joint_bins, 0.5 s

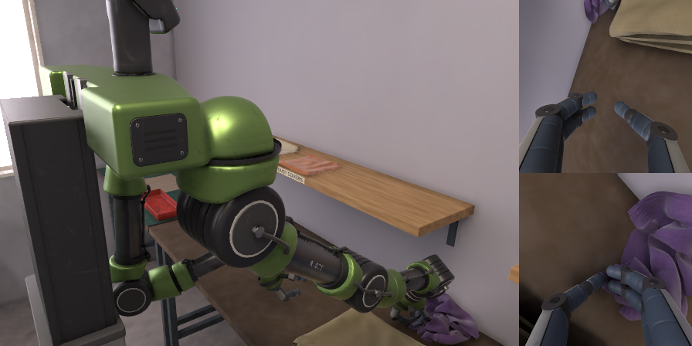R joints -4 47 31 31 -85 30, 748 -106 798, 42 12 -90, 72 -64 25, 3, tips 0 -10 144, 12 10 145, -12 10 145. L joints -14 -12 123 8 -93 27, 506 126 883, 81 -2 -59, -57 -31 -77, 24, tips 0 21 146, 12 -20 146, -12 -20 146. Torso joints 619. Base. Camera -175 -680 1607, 53 78 -33, 83 -56 0

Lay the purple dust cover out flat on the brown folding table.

128 129 126 128 129 127 0 128 131 127 128 126 127 128 126 128 128 128 128 128 128 128 49 128 128 128 128 128 128 128 128 128 128 128 128 128
